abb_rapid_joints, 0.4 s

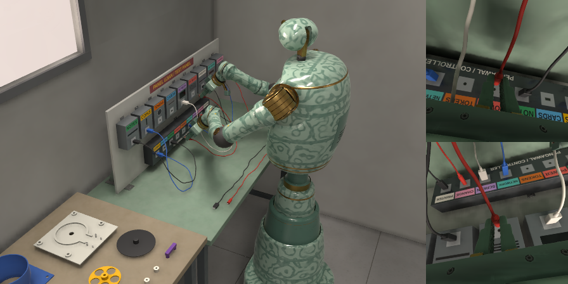R joints 42 18 -33 103 50 -112 71, 581 -165 259, 65 -1 -76, 0 100 -1, 11. L joints 50 3 -69 67 29 -80 89, 579 -1 93, 65 0 -76, 0 100 1, 11. Torso joints 421. Base. Camera -445 1789 1290, 38 -77 -51, -90 -44 0
T_ROB_R: MoveAbsJ [41.6,17.9,-32.7,103.4,49.5,-111.7,70.7], vmax, fine, tool0;
T_ROB_R: g_MoveTo 11.2;
T_ROB_L: MoveAbsJ [49.5,2.8,-69.3,67.5,29.3,-79.6,88.8], vmax, fine, tool0;
T_ROB_L: g_MoveTo 11.2;
Set_torso [421.1];
Set_base [0.0,0.0,0.0];

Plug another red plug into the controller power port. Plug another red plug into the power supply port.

T_ROB_R: MoveAbsJ [43.5,17.5,-33.2,98.9,48.3,-107.5,68.3], vmax, fine, tool0;
T_ROB_R: g_MoveTo 0.0;
T_ROB_L: MoveAbsJ [51.9,0.9,-69.4,60.9,29.6,-74.8,85.9], vmax, fine, tool0;
T_ROB_L: g_MoveTo 0.0;
Set_base [0.0,-0.1,0.0];
